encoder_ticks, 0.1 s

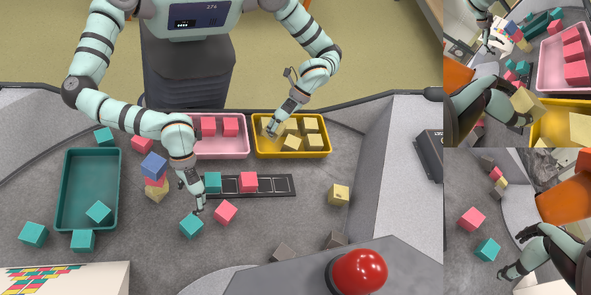R joints 80 46 -51 88 73 -87 55, 672 -133 161, 6 -18 -98, 92 39 -1, 68, tips 13 -1 105, 18 79 106, 3 79 105. L joints 40 52 -12 124 99 -99 27, 482 185 150, 0 1 -100, -58 81 1, 44, tips 13 -12 105, 17 -68 105, 3 -69 105. Torso joints 125. Base. Camera 1037 -256 1031, -49 24 -84, 25 96 13
2957,2570,1470,3053,2874,1058,2673,68,13,-1,105,18,79,106,3,79,105,2506,2644,1912,3462,3172,920,2359,44,13,-12,105,17,-68,105,3,-69,105,125,0,0,2048

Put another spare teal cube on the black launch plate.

2926,2623,1506,2966,2919,1209,2330,68,13,-1,105,18,79,106,3,79,105,2562,2625,1854,3491,3059,885,2602,30,14,-31,101,17,-55,103,3,-62,104,125,0,0,2048
